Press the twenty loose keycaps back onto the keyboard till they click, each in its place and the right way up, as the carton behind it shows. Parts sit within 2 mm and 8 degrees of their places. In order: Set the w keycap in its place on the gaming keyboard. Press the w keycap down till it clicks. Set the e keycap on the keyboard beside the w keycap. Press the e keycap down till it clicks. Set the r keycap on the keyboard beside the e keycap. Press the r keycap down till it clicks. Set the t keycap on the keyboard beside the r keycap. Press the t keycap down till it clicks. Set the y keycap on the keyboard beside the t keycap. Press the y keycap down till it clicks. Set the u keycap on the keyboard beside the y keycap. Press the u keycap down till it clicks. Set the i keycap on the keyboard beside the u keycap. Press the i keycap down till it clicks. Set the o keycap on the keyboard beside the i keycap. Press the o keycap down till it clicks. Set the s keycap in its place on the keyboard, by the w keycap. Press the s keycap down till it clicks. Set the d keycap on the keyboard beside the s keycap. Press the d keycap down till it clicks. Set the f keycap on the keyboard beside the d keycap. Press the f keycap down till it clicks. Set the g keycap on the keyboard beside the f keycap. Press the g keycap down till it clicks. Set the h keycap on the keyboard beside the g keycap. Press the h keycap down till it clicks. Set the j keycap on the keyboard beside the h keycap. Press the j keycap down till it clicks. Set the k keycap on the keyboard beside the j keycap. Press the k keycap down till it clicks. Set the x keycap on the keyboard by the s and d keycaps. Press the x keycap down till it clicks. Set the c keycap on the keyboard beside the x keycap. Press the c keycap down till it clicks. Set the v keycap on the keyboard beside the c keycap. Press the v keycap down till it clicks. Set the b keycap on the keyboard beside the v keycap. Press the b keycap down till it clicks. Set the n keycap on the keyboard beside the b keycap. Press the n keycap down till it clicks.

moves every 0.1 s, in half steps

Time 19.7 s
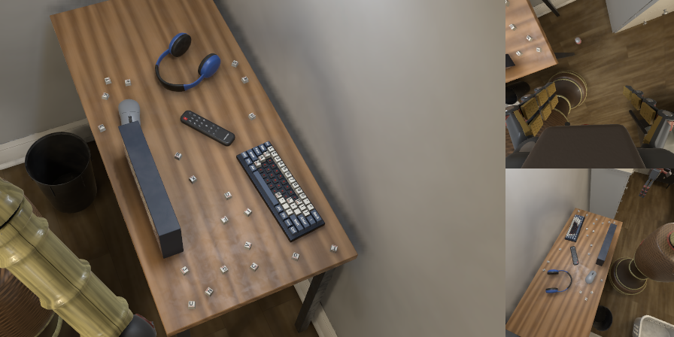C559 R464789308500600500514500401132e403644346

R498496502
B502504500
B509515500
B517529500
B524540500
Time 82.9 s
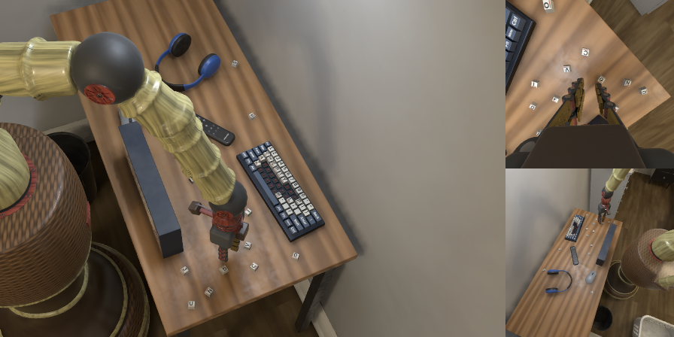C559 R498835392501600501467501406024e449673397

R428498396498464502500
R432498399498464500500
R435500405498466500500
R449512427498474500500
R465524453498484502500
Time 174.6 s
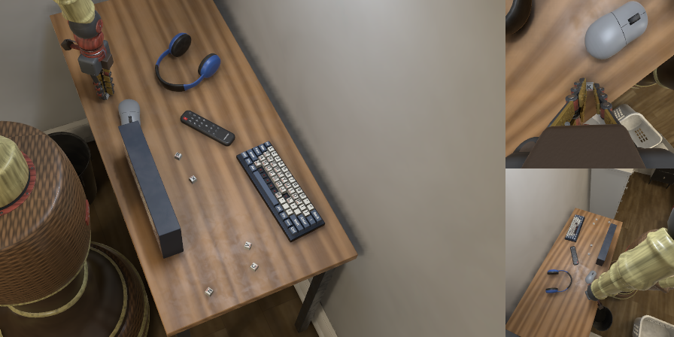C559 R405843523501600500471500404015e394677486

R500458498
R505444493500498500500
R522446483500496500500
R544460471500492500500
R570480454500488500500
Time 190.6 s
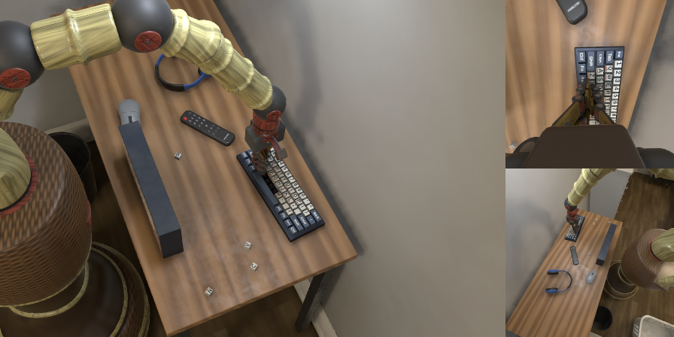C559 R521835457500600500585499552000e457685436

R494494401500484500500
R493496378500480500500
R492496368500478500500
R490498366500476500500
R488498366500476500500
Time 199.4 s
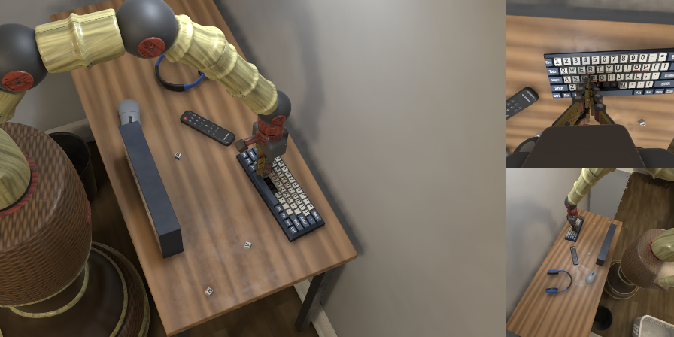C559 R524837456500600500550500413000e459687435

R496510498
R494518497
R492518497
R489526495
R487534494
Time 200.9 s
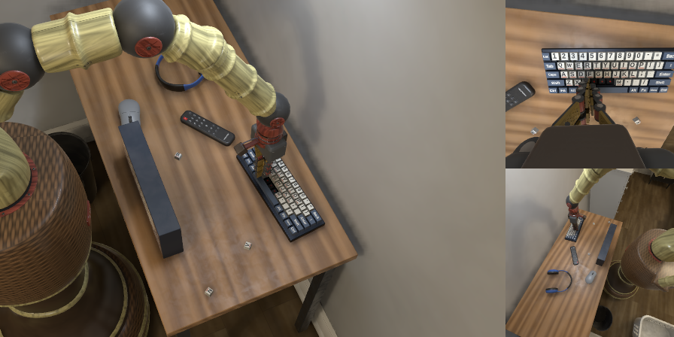C559 R523835452500600500555500416000e458686434

R481494411502464500500
R475498388502456500500
R473498376500452500500
R473496374498450500500
R473498378498450500500
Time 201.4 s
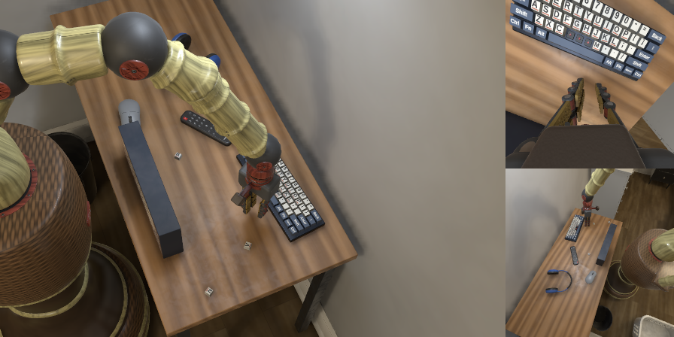C559 R517835422501600501584500445024e457681417

R476500386498454500500
R479512411498464500500
R487522440498474500500
R492524471
R495518489498496500500
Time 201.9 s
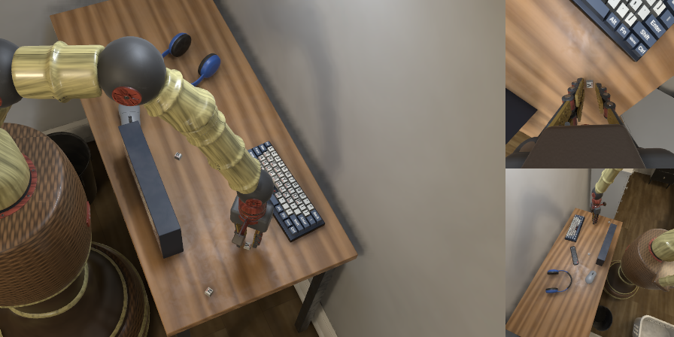C559 R514840405500600501594500467024e457682405

R498508498
hold
R498496500500500500500
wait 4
R500496502
hold
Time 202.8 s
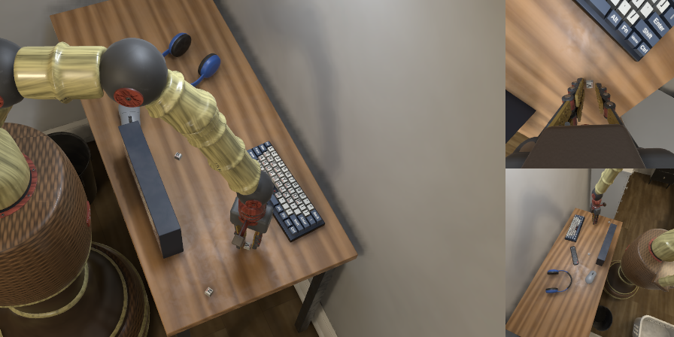C559 R514841405500600501595500467024e458683405

R498498502
hold
hold
hold
R500504500
R500510500
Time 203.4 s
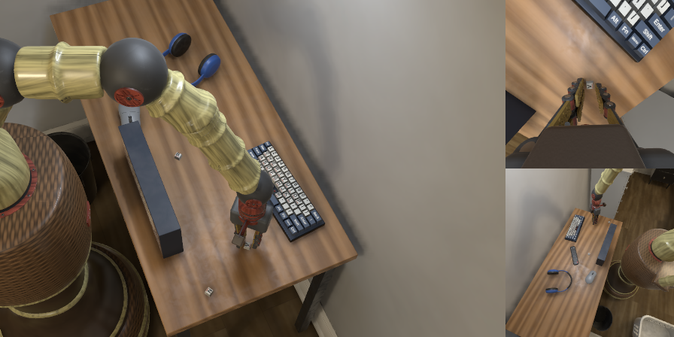C559 R514841405500600501595500467024e458683405

R498512500
R498508500500500500490
R496504500
hold
hold
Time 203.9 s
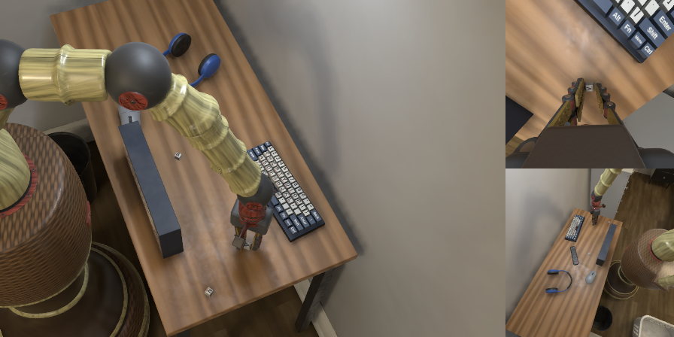C559 R514844405500600501595500467024e459685405

hold
hold
R498496500
R500488500500502500500
R500478504500506500500
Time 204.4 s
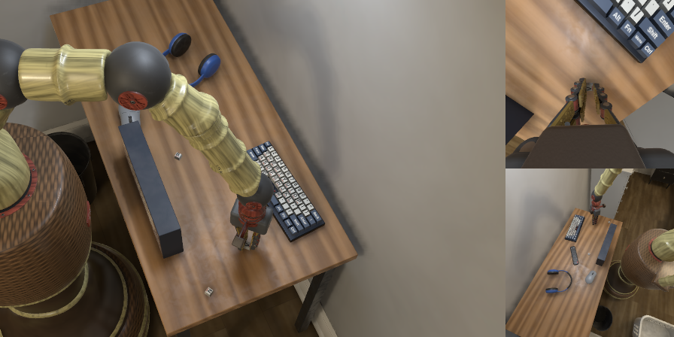C559 R514843405500600501594500467015e459685405

R502458514500522498500
R507446529500540498500
R512452546500562500500
R513472556500580502500
R516488562500588500500
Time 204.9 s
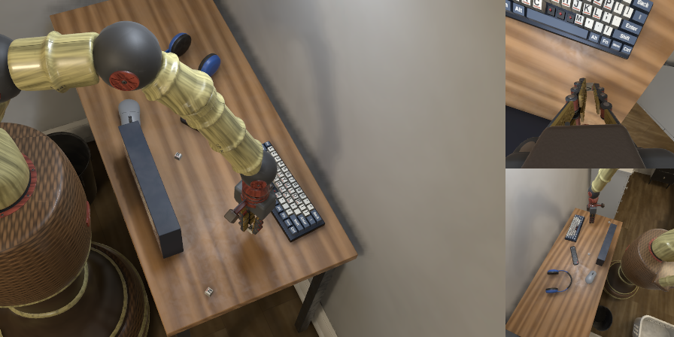C559 R516834414501600500572500430015e456678411

R516494564500590500500
R516496564500592500500
R518494563502592500500
R515496562502592500500
R515496562500592498500
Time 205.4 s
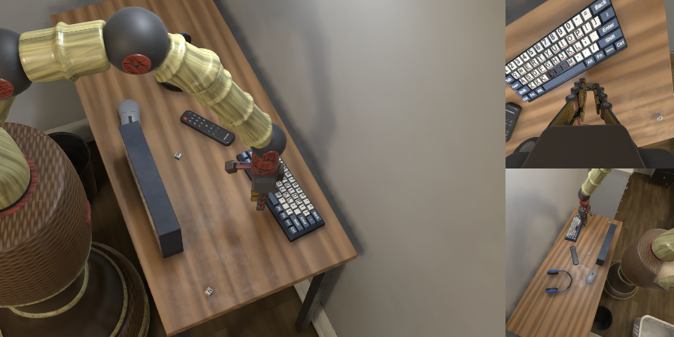C559 R521833431500600500497500400015e457681421

R515498562500590498500
R516498562502590498500
R517496560502588500500
R515496556502584500500
R509498543502566500500
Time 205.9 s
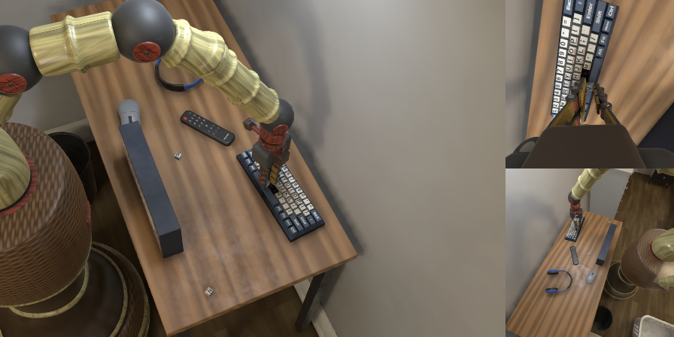C559 R525833448500600499426500433015e459685431

R507498529502544498500
R502502514502524498500
R501504504
hold
hold
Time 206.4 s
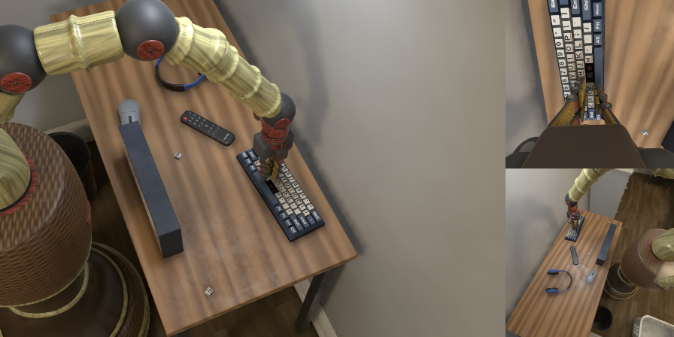C559 R526835453500600500413500450015e459686433

hold
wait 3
R499496496
hold
hold
hold
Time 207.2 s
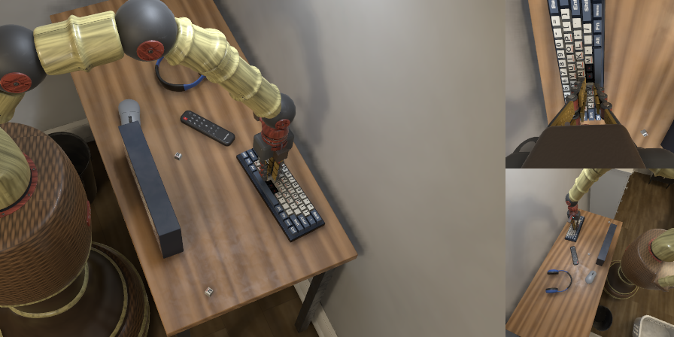C559 R526835452501600500413501450015e459686433

R498502498
R499506496
R499510496
R498508498
R496506498
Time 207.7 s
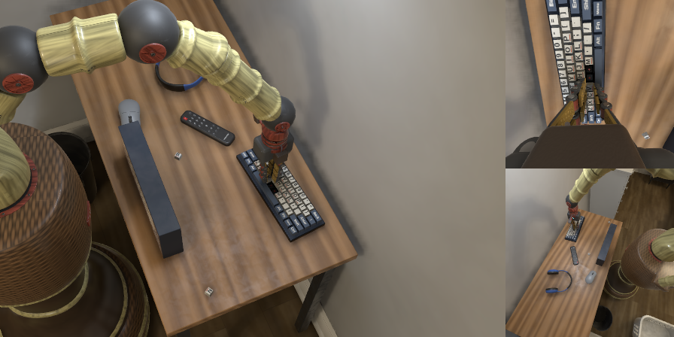C559 R527837452501600500413501450015e460688433

R496502498500500500505
hold
hold
hold
hold
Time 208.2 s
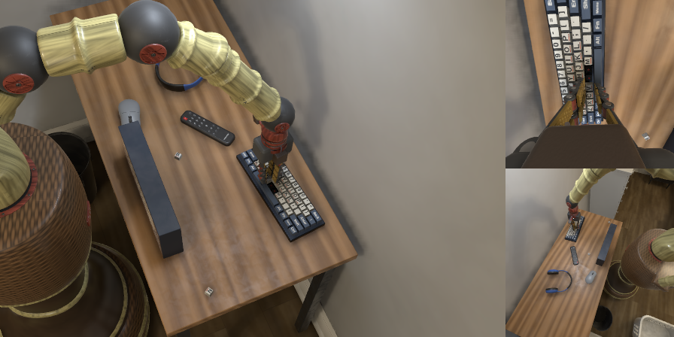C559 R526838452500600500413501450020e460688433

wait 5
R498494498
R498490498500500500480
hold
hold
hold
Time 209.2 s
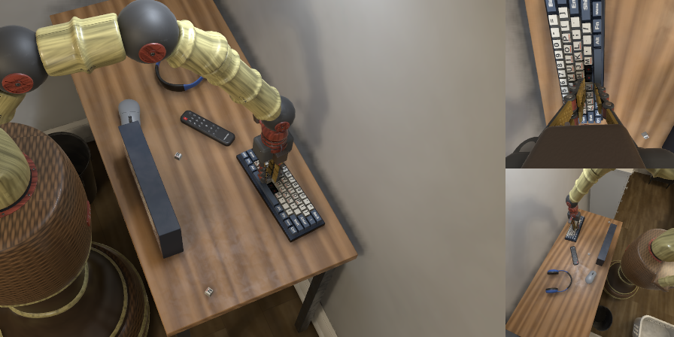C559 R526837452500600500413500450020e460688433

hold
hold
hold
hold
hold
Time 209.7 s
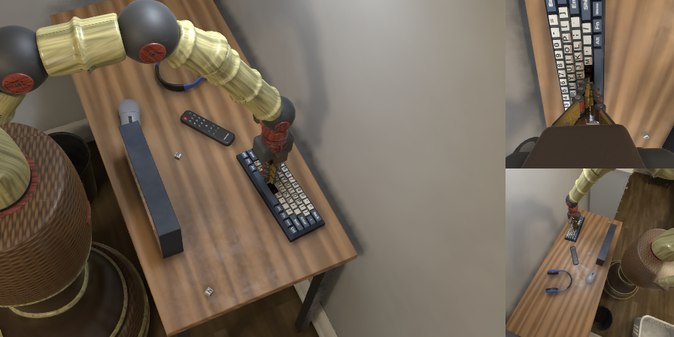C559 R526837452500600500413500450000e460688433

R498504498
R496512498
R494516497
R492516497
R488524497
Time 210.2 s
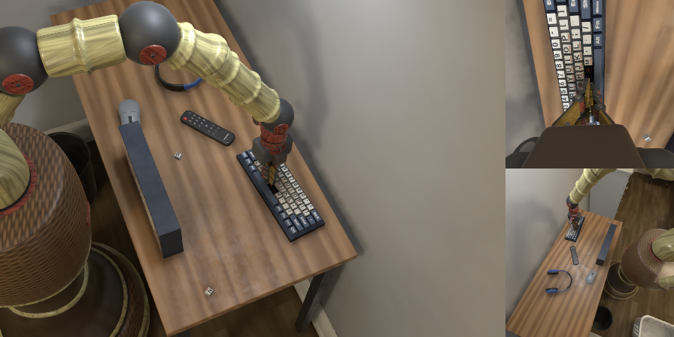C559 R526838452501600501413501450000e461689433

R487530494
R487532494
hold
hold
R490518497
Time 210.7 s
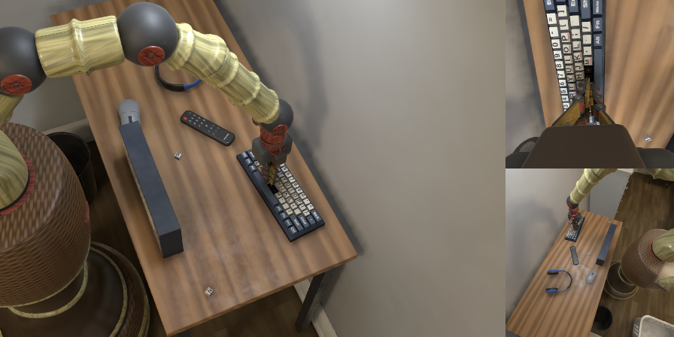C559 R526838452501600501413502450000e461690433

R496504498
R498496500
R498488500
R496482500
R488478501500498498524
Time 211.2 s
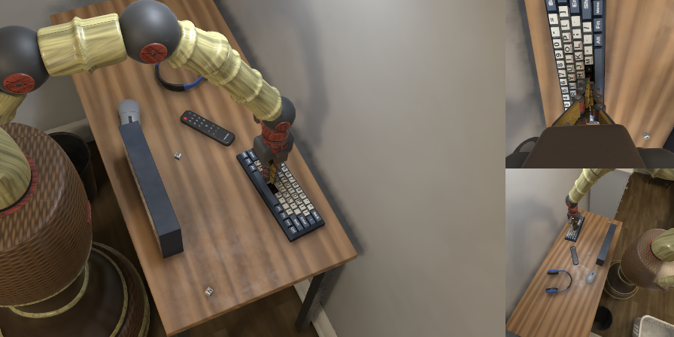C559 R526837452500600500413500450000e460688433

R467482506500492500500
R442488515500484500500
R414492526500476500500
R389496535500470500500
R379498537500468500500
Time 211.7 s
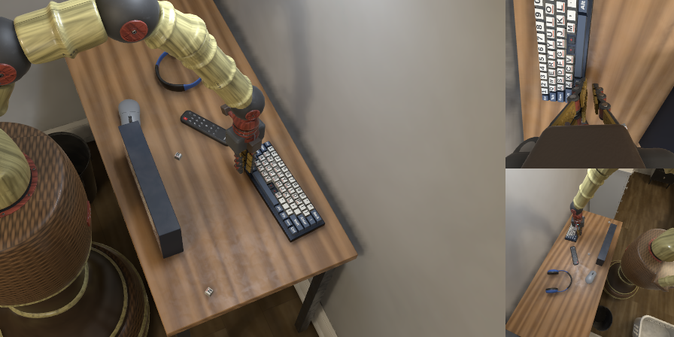C559 R506835459501600500425501434015e452680437

R377498537500468500500
R377496537502466502500
R379496537502466502500
R381498536500468502500
R389502535500470502500
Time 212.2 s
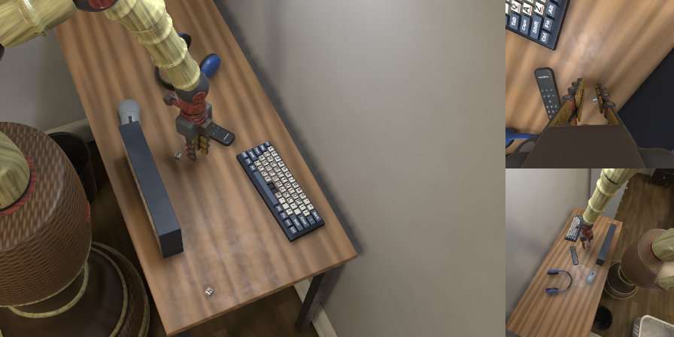C559 R474835469501600500447501415024e437671445

R412512525500476502500
R441522517502484502500
R471524508502492502500
R490520501
R496510498
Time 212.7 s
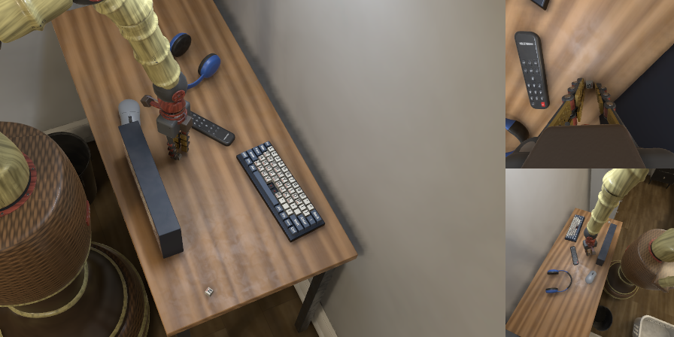C559 R463841472500600500457500410024e433673451

hold
hold
hold
hold
hold
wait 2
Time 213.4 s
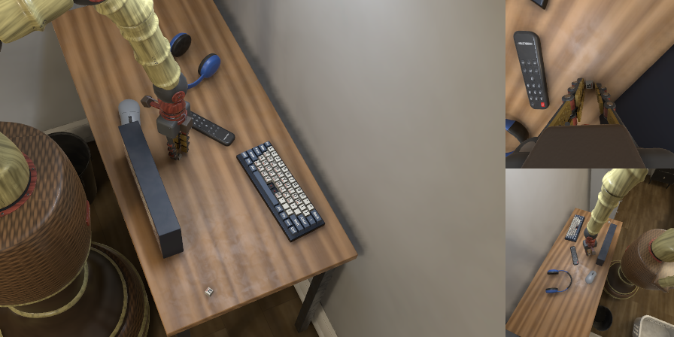C559 R463841472500600500456500410024e434673451

R498504500
R500512500
R500514498
R498508498500500500490
R496502498
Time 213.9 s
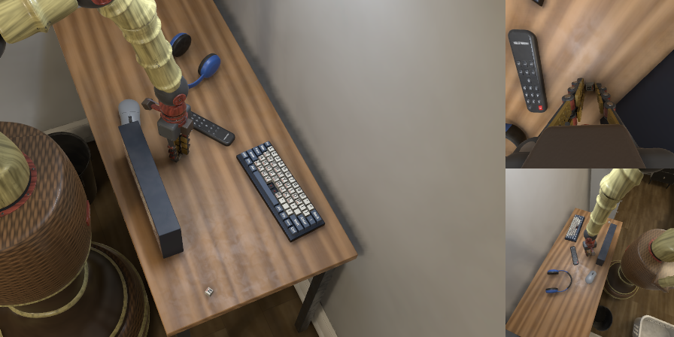C559 R463844472500600500456500410024e435676452

R498498498
hold
hold
hold
hold
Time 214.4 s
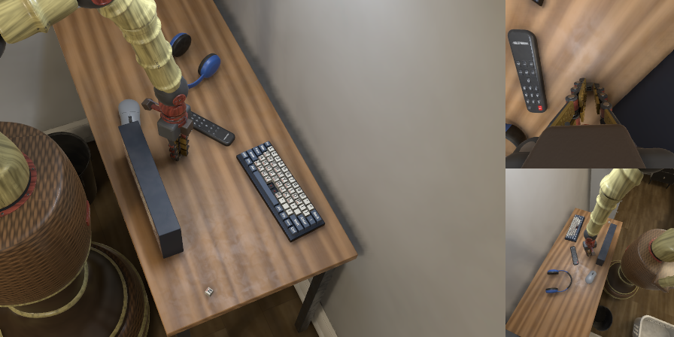C559 R463844472500600500456500410015e435676452

hold
R498496498
R500488498
R509476495500502500500
R532456486500508498500
R558446475500516500500
R587454464500524500500
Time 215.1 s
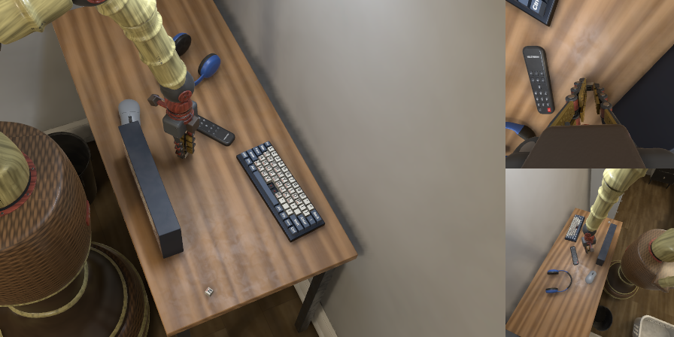C559 R470837470501600500451501413015e435671447

R610472457500530500500
R621488452500532500500
R625496453500532500500
R623498453498534500500
R621496450498534498500
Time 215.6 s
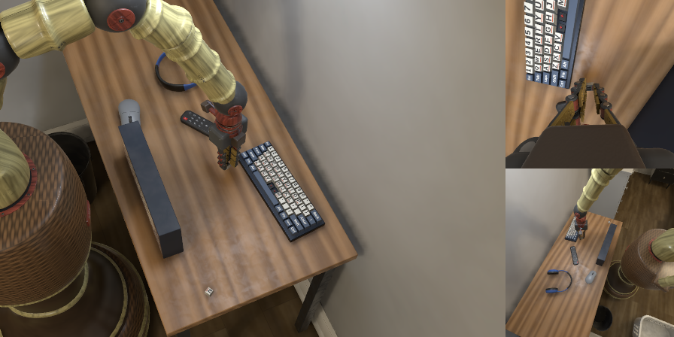C559 R501833458499600501428500430015e448676437

R619496452498532498500
R612496455500530498500
R589498465500524498500
R561500475500516498500
R530502488498508498500
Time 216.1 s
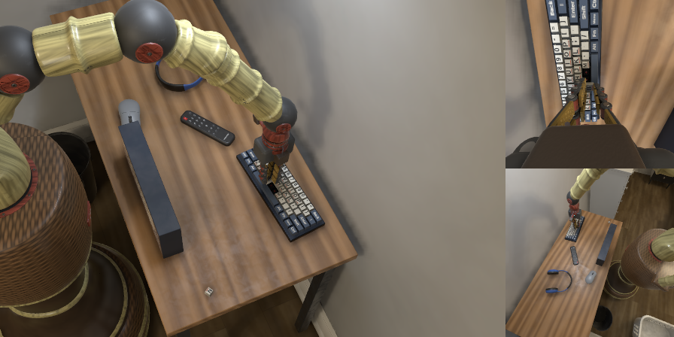C559 R527834448499600501414500449015e460686430

R511504495
hold
R496500498500500498500
hold
hold
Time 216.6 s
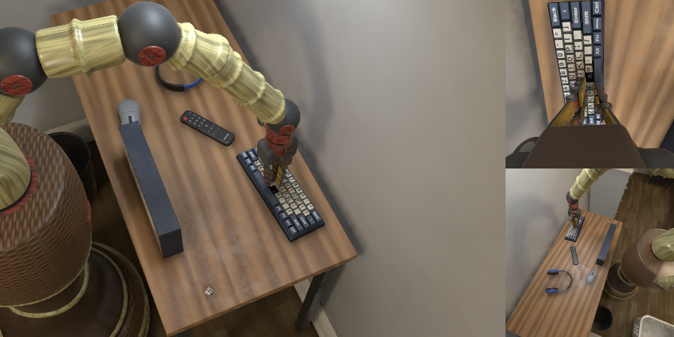C559 R529834448500600500413500450015e460687430

hold
R498502498
R500508498
R498510498
R498508498
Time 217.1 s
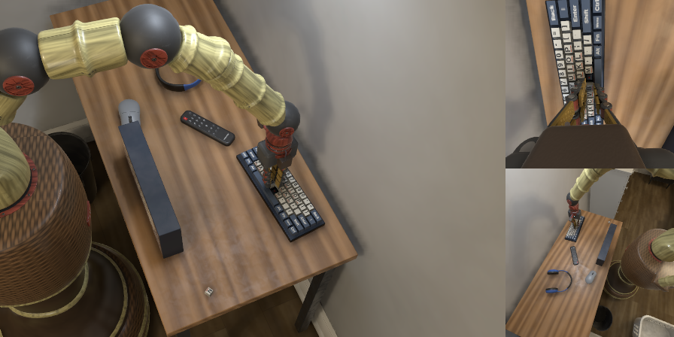C559 R529837448500600500413500450015e461688430

R498504498
R500502498500498500505
hold
hold
hold
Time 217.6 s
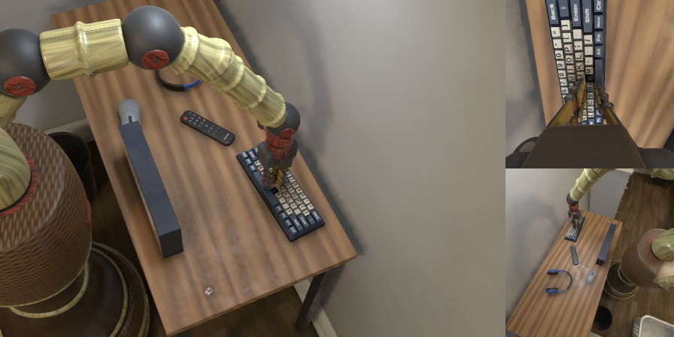C559 R529838448500600500414500450020e461689430

hold
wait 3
R498494498
R498490498500500498480
hold
hold
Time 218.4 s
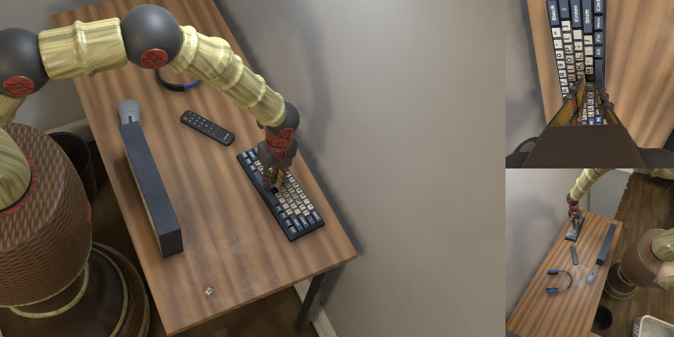C559 R529837448501600500414501450020e461688430

hold
hold
hold
hold
hold
